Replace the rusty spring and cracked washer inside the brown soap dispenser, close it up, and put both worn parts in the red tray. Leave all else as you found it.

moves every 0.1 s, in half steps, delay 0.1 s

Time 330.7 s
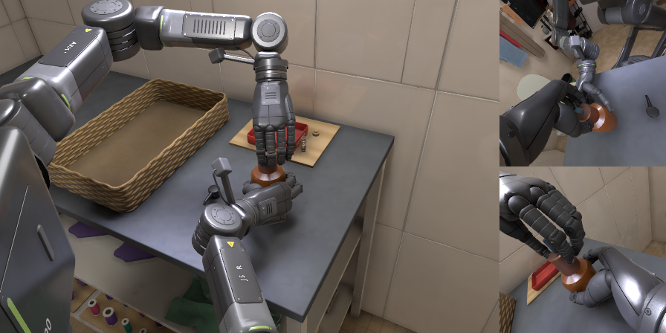C539 R502641417492541591600500508064t516509624i525587625m507588625r490543556l478542551e497624295 L502622417500600500502500600038t515481625i521428626m504427625r488427622l472423610e431567449

L500498498500486500500i500507500m500505500r500505500
L500498498500476500500i500502500m500506500r500505500l500503500
L498498498500454498500t501494499i500504499m500501499r500507500l500505500
L500498500500432498500t502485497i500508497m500502498l500510500
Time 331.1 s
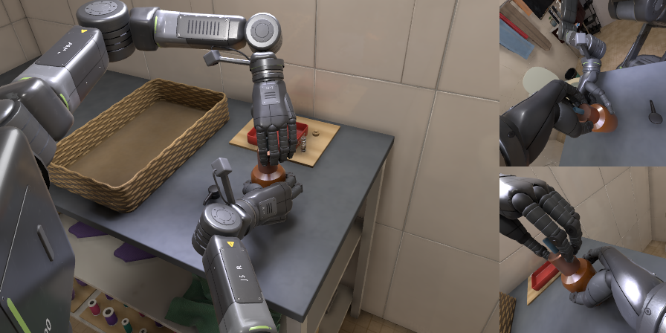C539 R502641417492541591600500508064t516509624i525587625m507588625r490543556l478542551e497624295 L502622417500600500489500599035t514482625i521431626m504432626r488433622l472426610e428568450

L500498500500412500500t503477495i500513497m500504498
L500498498500402500500t503476494i499515496m500507498
L500496498500400500500r500501500
L500496498500408500500i499516495m501509497l500501499
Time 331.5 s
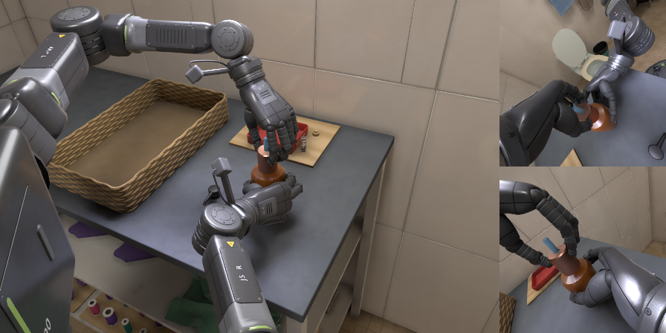C539 R502641417492541591600500508064t516509624i525587625m507588625r490543556l478542551e497624295 L502622417500600500427500568032t515478624i521431626m503430625r488437622l472435610e411571452

L500498496500412500500
L500498496500414500500
L498496498500412500500
Re500502502 L500498498500412500500e514486499
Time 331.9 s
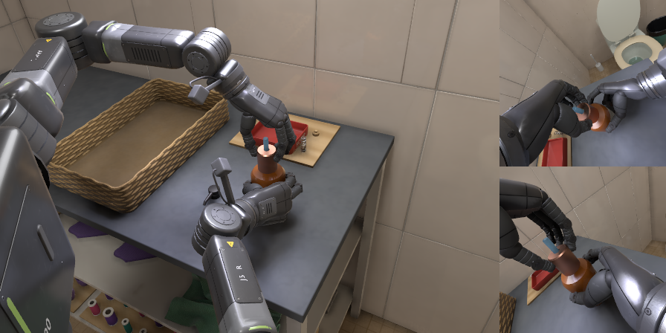C539 R502641417492541591600500508064t516508624i525587625m507588625r490543556l478542551e497624295 L502622417500600500402500520032t514478624i522431626m504430625r488438622l472436609e406573452

Re496510502 L500498498502408500500
L500496498502404502500
L500498498500394502500
L500498498500386502500
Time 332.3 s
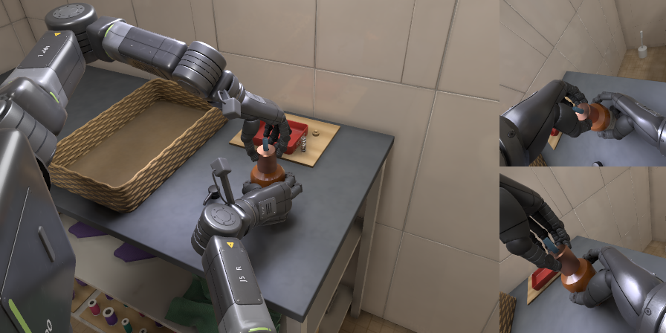C539 R502641417492541591600500509064t516508624i525587625m507588625r490543556l478542551e497625295 L502622417500600499410500456032t514478624i522431626m504430625r488438622l472436609e413569452

L500498498502380502500e623458473
L500496498502378502500
L498498498502378504500t505478494e615464454
L498498498502378504500e599456449
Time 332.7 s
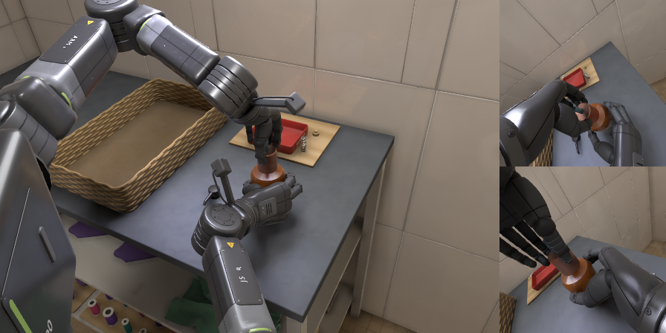C539 R502641417492541591600500509064t516508624i525587625m507588625r490543556l478542551e497625295 L502622418501600499473500404032t514478624i522431626m504430625r488438622l472436609e435562447

L498496498502392504500e577454451
L498496496502416502500e552464460
L498496498500448502500
L498496498500476502500
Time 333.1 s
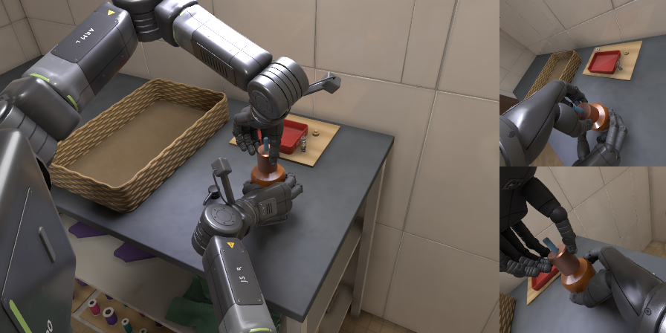C539 R502641417492541591600500508064t516508624i525587625m506588625r490543556l478542551e497625295 L502622418501600500542500409032t516478624i522431626m504430625r488438622l472436609e452553438

hold
hold
hold
Lt502479495i498516496m500508498
L498496496500506500500t501490498i499508498m500504499
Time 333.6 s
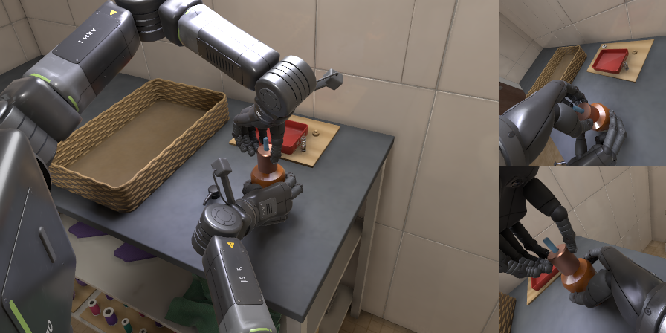C539 R502641417492541591600500508064t516508624i525587625m506588625r490543556l478542551e497625295 L502622418500600500545500410032t516478624i522431626m504431625r488438622l472436609e453553437

L498498496500516500500t500501500i501500500m500499500
L498498496500540500500i500499500r500499500l500499500
L498498498500566500500t499502500i500499500m500498500r500498500l500498500e464494517
L498498498500588500500t499502500i500499500m500498500r500497500l500497500
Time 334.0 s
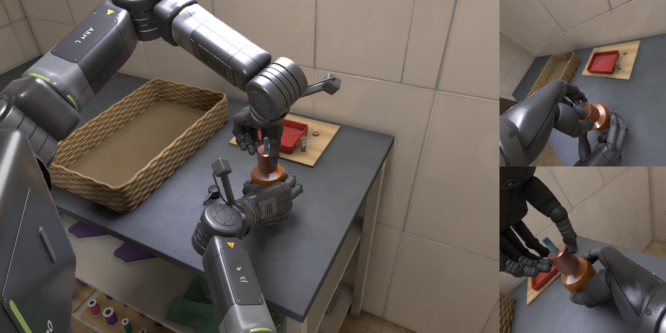C539 R502641417492541591600500508064t516508624i525587625m506588625r490543556l478542551e497625295 L502622418500600500526500404036t517479624i522428626m504429625r488437622l472435609e451553438

L500498498500602500500t499503500i500498500m500497500r500496500l500496500
L500498496500608500500t499505500i500494499m500495500r500489500l500489500e410522542
L498500496500610500500t499503500i499495499r500488500l500488500
L496498496500610500500r500490500e386562542
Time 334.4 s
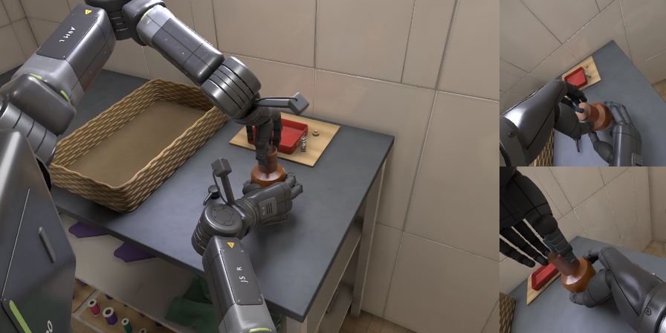C539 R502641417492541591600500508064t516508624i525587625m506588625r490543556l478542551e497625295 L502622417500600500456500410044t516483624i522424626m504425626r488429622l472427609e437555445

L498498498500610500500i499500500
L498498500500604500500
L498500500500598500500
L500498500500592498500
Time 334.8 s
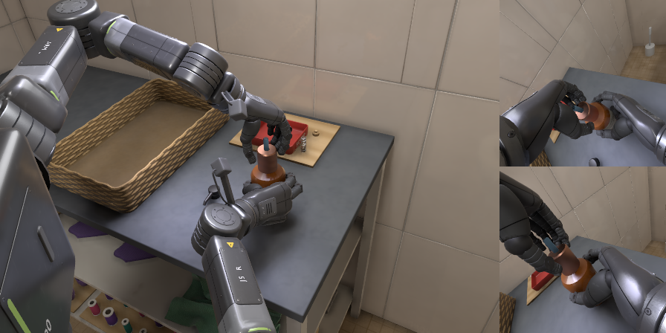C539 R502641417493541591600500508064t516508624i524587625m506588625r490543556l478542551e497625295 L502622417499600500406499465046t515484624i521423625m504423626r488422622l472421609e415566451

L502498500498588498500
L500500500498584500500
L500500500500584500500
L500498500500586500500
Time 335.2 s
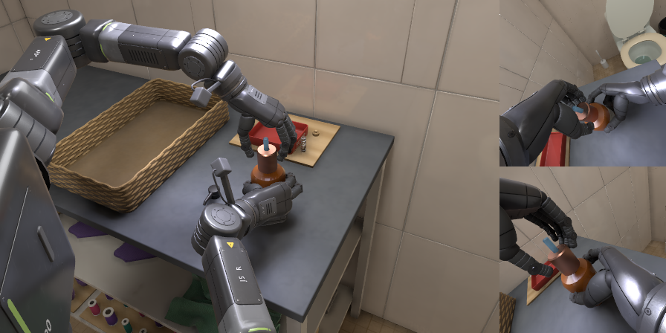C539 R502641417492541591600500508064t516508624i524587625m506588625r490543556l478542551e497625295 L501622417500600500403500526046t515484624i521423625m504423626r488422622l472421609e406572452

L500498500500588500500
L500500500500592500500
L500500498500598500500
L502498498500602500500
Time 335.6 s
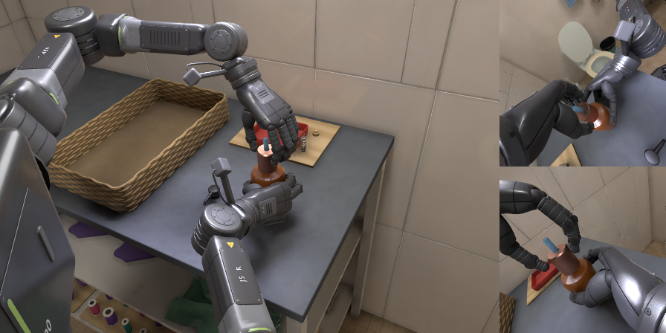C539 R502641417493541591600500508064t516508624i524587625m506588625r490543556l478542551e497625295 L501622418500600500437499578046t515484624i521423625m504423626r488422622l472421609e412571452

L502498498500602500500
L500500498500586500500
L500500498500562500500
Rt501548486m499475495 L498498498500532500500
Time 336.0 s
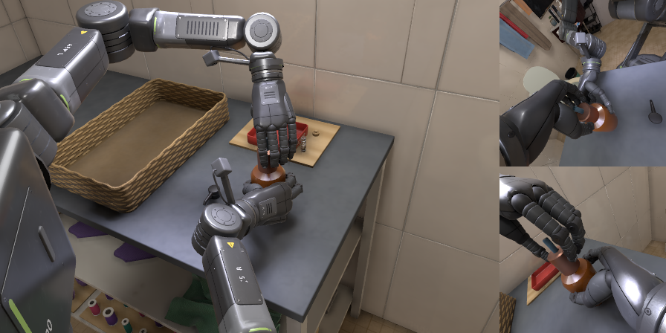C539 R502641417492541591600500508064t516508624i524587625m506588625r490543556l478542551e497625295 L501622417500600500497500600046t515484624i521423625m504423626r488422622l472421609e428569450

L498498498500510500500
hold
hold
L500498498500496500500t500498500i500501500m500502500r500501500l500503500
